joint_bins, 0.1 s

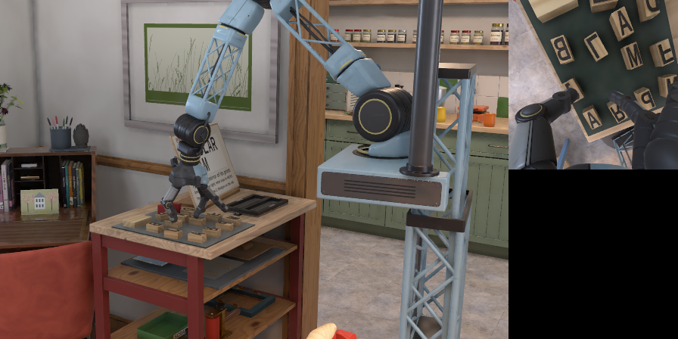R joints 13 43 19 120 111 -23 11, 657 -13 68, 17 -15 -97, -58 -81 3, 54, tips 0 -40 176, 30 125 157, 0 38 178, -30 123 158. Torso joints 637. Base. Camera -229 1670 616, 36 -91 -21, -93 -37 1

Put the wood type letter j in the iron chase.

117 128 120 128 121 125 155 91 128 128 128 128 128 128 128 128 128 128 128 128 128 128 128 128
